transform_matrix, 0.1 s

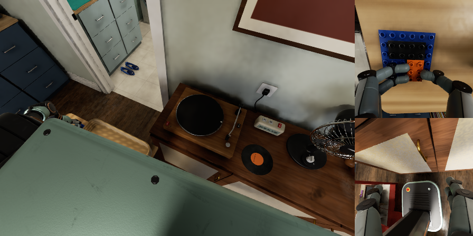R 170 -177 741, 48 34 -81, 0 -92 -39, 126, tips 0 -75 146, 12 74 147, -12 74 147. L 200 701 851, -3 -1 -100, -99 13 3, 20, tips 0 21 128, 12 -16 130, -12 -16 129. Base. Camera 109 21 1646, 44 18 -88, 37 -93 0
right matrix: 0.877 -0.004 0.481 0.170 -0.191 -0.921 0.339 -0.177 0.441 -0.389 -0.809 0.741; gripper: 0.126; thumb: 0.000 -0.075 0.146; index: 0.012 0.074 0.147; middle: -0.012 0.074 0.147
left matrix: -0.131 -0.991 -0.034 0.200 -0.991 0.132 -0.012 0.701 0.016 0.032 -0.999 0.851; gripper: 0.020; thumb: 0.000 0.021 0.128; index: 0.012 -0.016 0.130; middle: -0.012 -0.016 0.129
base: 0.000 0.000 0.000

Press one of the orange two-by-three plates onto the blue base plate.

right matrix: 0.877 -0.005 0.480 0.170 -0.190 -0.922 0.338 -0.176 0.441 -0.388 -0.809 0.741
left matrix: -0.130 -0.991 -0.036 0.198 -0.991 0.131 -0.015 0.699 0.020 0.033 -0.999 0.839; gripper: 0.004; thumb: 0.000 0.014 0.126; index: 0.012 -0.010 0.128; middle: -0.012 -0.011 0.129
